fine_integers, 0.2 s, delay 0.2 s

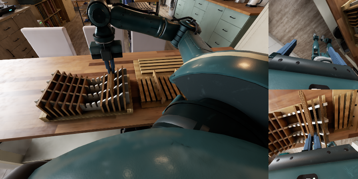R 412 -248 173, -1 0 -100, -63 -77 1, 7. L 319 243 296, 0 0 -100, 0 -100 0, 110. Base. Head -46 49. Camera 84 -56 465, 46 -47 -75, -72 -70 0
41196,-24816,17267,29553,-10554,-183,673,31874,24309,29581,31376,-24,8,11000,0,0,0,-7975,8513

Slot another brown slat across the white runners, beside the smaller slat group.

45555,-18979,13972,29617,-10557,-136,0,31819,24295,29463,31370,-12,-1,11000,-4,-4,-1,-7967,8508
